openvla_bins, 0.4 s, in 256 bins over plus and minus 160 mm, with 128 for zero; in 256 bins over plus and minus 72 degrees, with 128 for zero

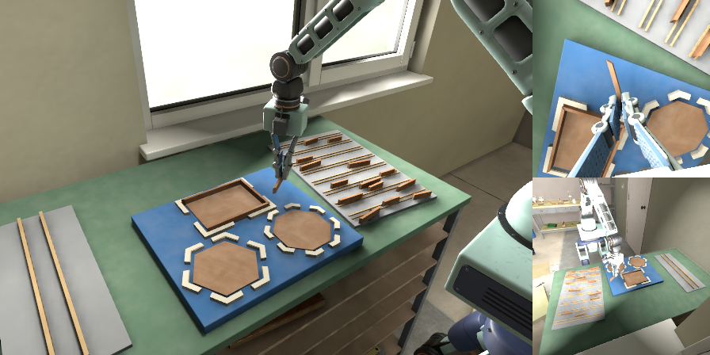R 42 -17 979, -3 83 56, 94 21 -25, 5. Base. Camera 620, 4 -83 -55

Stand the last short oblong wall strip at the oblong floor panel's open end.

49 150 91 129 90 103 0 128 128 128
